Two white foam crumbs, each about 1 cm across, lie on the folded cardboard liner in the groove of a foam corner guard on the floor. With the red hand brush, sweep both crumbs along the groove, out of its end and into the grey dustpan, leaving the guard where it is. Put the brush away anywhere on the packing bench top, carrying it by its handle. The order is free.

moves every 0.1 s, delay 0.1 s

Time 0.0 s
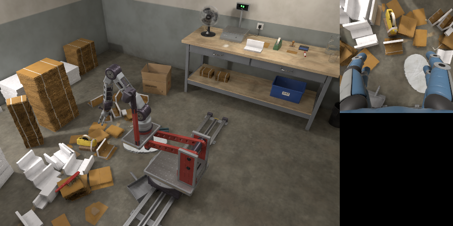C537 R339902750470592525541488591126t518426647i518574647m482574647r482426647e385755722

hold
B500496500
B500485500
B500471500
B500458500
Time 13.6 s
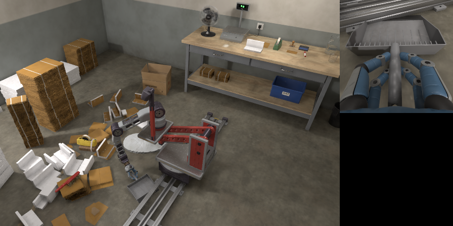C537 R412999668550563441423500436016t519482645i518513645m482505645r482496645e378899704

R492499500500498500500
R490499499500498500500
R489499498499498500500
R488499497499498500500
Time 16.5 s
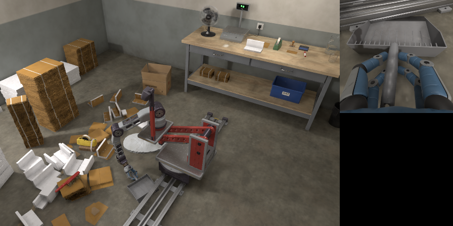C537 R411999667555563445429501430020t519476647i518511644m482508645r482490646e378900703

Rt500495500i500506500m500505500r500495500
Rt499491500i500513501m500512501r500489500
Rt499489500i500517502m500519501r500483500
Ri500514502m500519501r500483500
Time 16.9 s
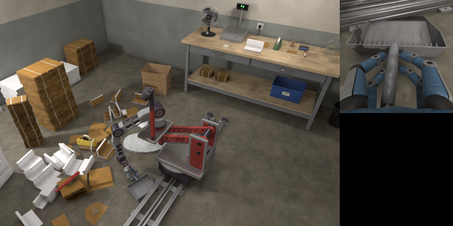C537 R411999667555563445429501430034t519469646i518519645m482515646r482483646e378900703

hold
Rt500499500i500505501m500508500r500493500
R499494500
R498485500t500499500i500504500m500504500r500496500
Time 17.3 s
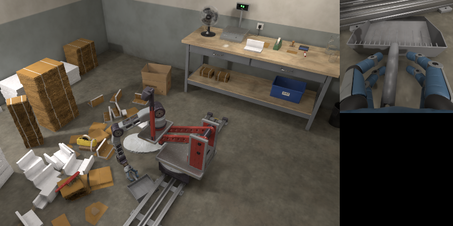C537 R411999667555563445429501430051t518463646i518530646m482532646r482468646e378900703

R496471501i500504500
R497456503t500500501
R496452504500502500500t500499500i500504500m500503500r500497500
R494457505500505500500t500501500i500502500m500502500
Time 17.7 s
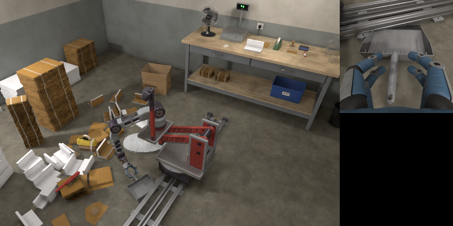C537 R410999668554563444428500430055t518463647i518534646m482534646r482465646e375887702

R490468508500509499500i500502500m500502500
R486479510499513499500
R484488512499516500500
R483493513500518500500
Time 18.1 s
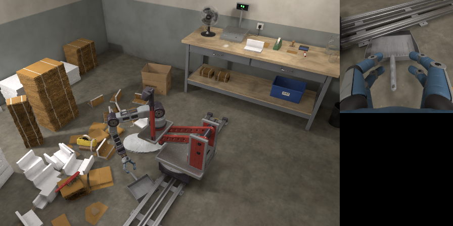C537 R404999672545563436418500443057t518463647i518536646m482536646r482464646e371873709

R483494514500519500500
R483495514500519500500t500499500
R484495515500519500500
R484495515499519500500
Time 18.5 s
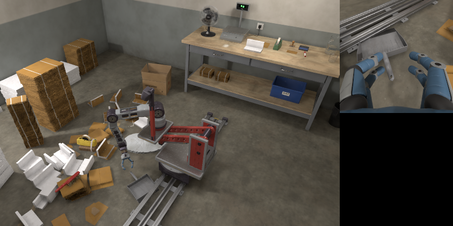C537 R396999678525563426405500468057t518463647i518536646m482536646r482464646e368871720

R484495516499519500500
R485495516500519500500
R485494516500520500500
R485494517500520500500
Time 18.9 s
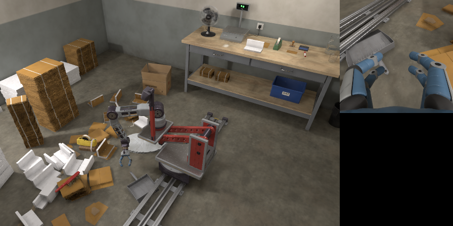C537 R389999684503562422400500497058t518463647i518536646m482536646r482464646e367870731

R485495518500519500500
R486495518500519500500
R486494518500519500500
R487494518500519500500
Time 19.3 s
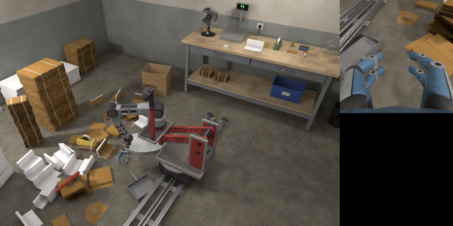C537 R382998692480562424403501526058t518463647i518536646m482536646r482464646e366869740

R487495518500519501500
R487495519500519501500
R488495520500519500500
R488494520500520500500
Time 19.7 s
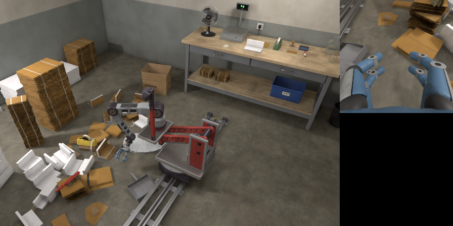C537 R375996701459562433415501552058t518463647i518536646m482536646r482464646e367869745

R489494520500520500500
R489495521500519501500
R489495521500519501500
R490495521500519500500
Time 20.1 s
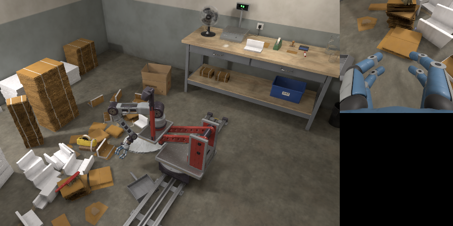C537 R370994711441562447434501575058t518463647i518536646m482536646r482464646e367869747

R491495522501520500500
R491495522501520500500
R492494522500519500500
R492494523500519500500
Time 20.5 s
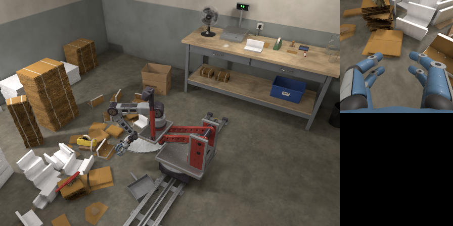C537 R365991721429562467458501591058t518463647i518536646m482536646r482464646e367869745

R492495523501520500500
R493495523501520500500
R494495524500520501500
R494495524500519501500
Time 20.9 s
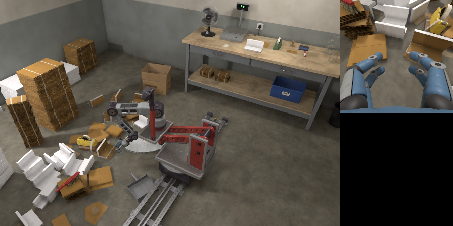C537 R362989732422562488486501599058t518463647i518536646m482536646r482464646e366867741

R494495524501519500500
R495495524501520500500
R496495524500520500500
R497495525500520500500
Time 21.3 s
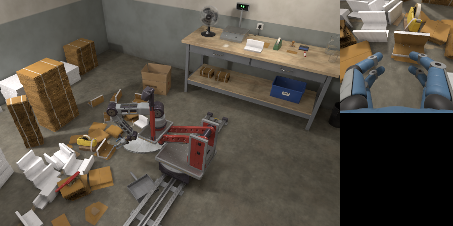C537 R360986743422561511515501599058t518463647i518536646m482536646r482464646e366864736

R497494525501520500500
R497494525501519499500
R498495526500519499500
R498495526500520500500
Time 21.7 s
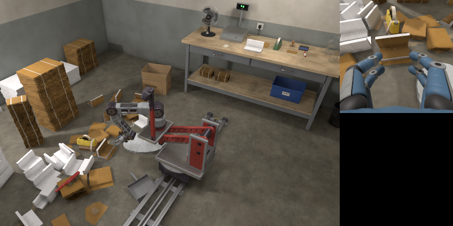C537 R358984755429562533542501591058t518463647i518536646m482536646r482464646e367859733

R499495526501520500500
R500495526501519500500
R500495526500519500500
R501495526500520499500
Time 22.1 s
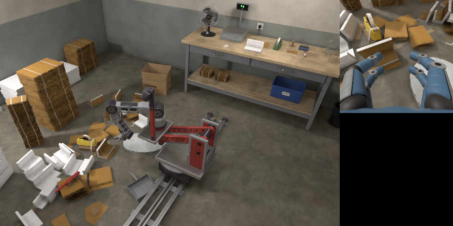C537 R358982768441561552567501574058t518463647i518536646m482536646r482463646e367854733

R502494527501520499500
R503494527501519500500
R503495527500519500500
R503494527500519500500
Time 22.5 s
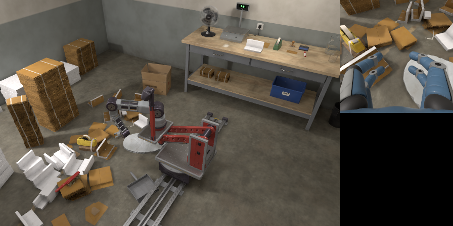C537 R360979780459562567585501552058t518463647i518536646m482536646r482463646e368849737

R505494527500519500500
R506495527500520499500
R506495527500520499500
R507494527500519500500
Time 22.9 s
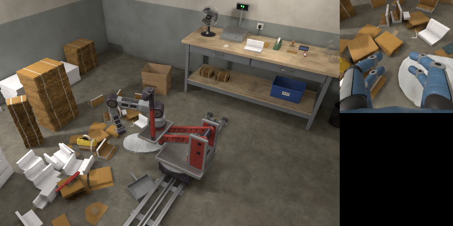C537 R363977792480562576597501525058t518463647i518536646m482536646r482463646e369844744

R508494527500519500500
R508495527500519500500
R508495528501519500500
R510494528501519499500
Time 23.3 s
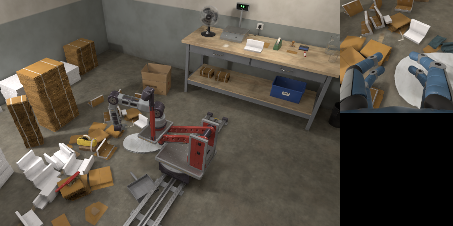C537 R367975804502562578600501496058t518463647i518536646m482536646r482463646e370842753

R511494527500519499500
R511495527500519500500
R512495527500519500500
R513495526500519500500
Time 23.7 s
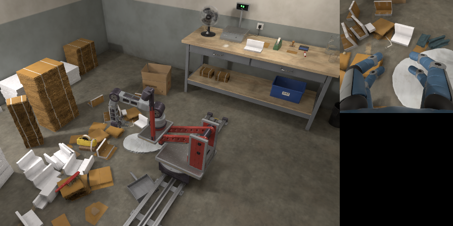C537 R373972816525562574595501468058t518463647i518536646m482536646r482463646e373840764

R511495522500516500500
R509497516500511499500
R505498509500506499500
R502500503500503500500
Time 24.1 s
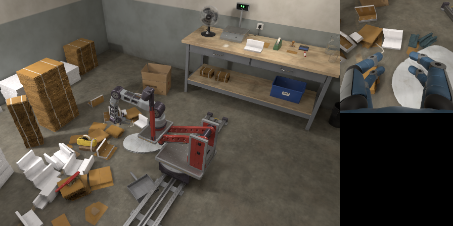C537 R378970825540562567586500449058t518463647i518536646m482536646r482463646e376840773

R500500500
hold
hold
B500501500
B500505500
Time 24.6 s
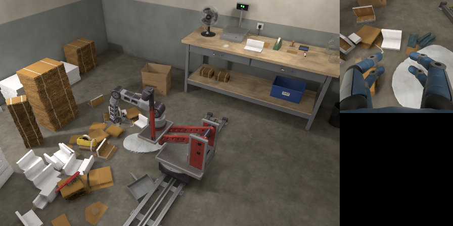C537 R378970825541562567585500447058t518463647i518536646m482536646r482463646e376841774

B500510500
B500515500
B500520500
B500525500
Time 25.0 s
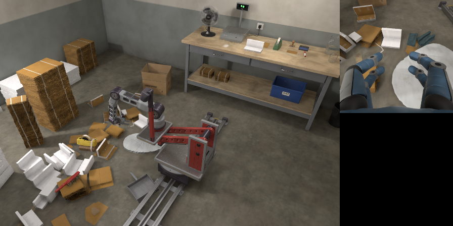C537 R375970821541562567585500447058t518463647i518536646m482536646r482463646e374841771

B500529501
B500533501
B500537500
B500542500
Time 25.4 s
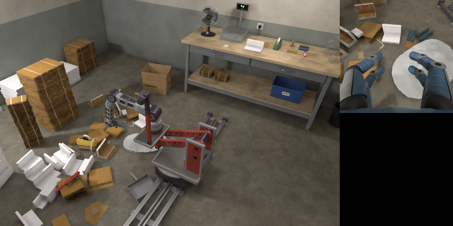C537 R368970809541562567585500447058t518463647i518536646m482536646r482463646e368841760

B500546500
B500550501
B500553501
B500556500
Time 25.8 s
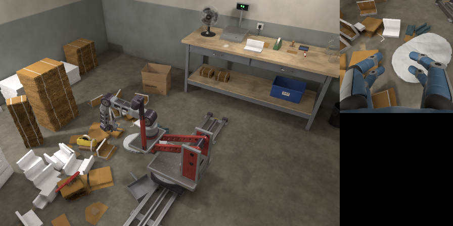C537 R358970791541562567585500447058t518463647i518536646m482536646r482463646e358841743

B500559500
B500563500
B500565501
B500567501
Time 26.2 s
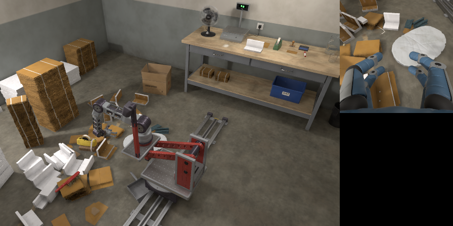C537 R344970767541562567585500448058t518463647i518536646m482536646r482463646e345841720

B500569501
B501571500
B501572500
B500573501
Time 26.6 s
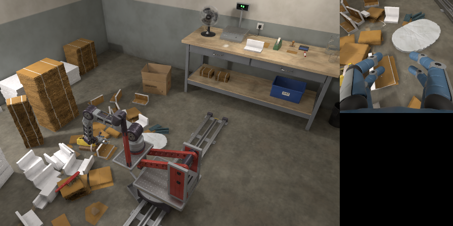C537 R329970741541562567585500448058t518463647i518536646m482536646r482463646e329841693

B500574501
B500575501
B501575500
B501574500
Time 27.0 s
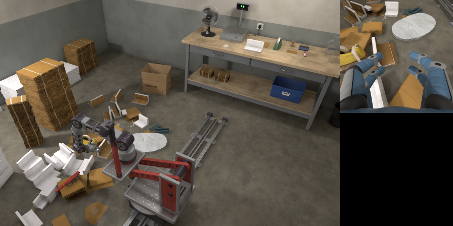C537 R312970712541562567585500448058t518463647i518536646m482536646r482464646e313841665

B500573500
B500573501
B501572501
B501570501
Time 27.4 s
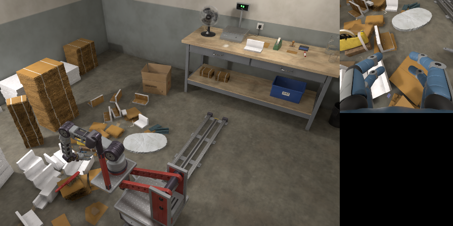C537 R296970684541562567585500448058t518463647i518536646m482536646r482464646e297841637

B500568500
B501566500
B501564501
B500561501
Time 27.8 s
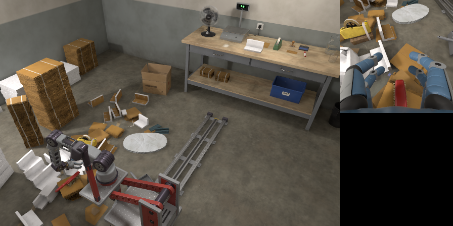C537 R281970658541562567585500448058t518463647i518536646m482536646r482463646e281841611

B501558501
B501554500
B500551500
B500548500
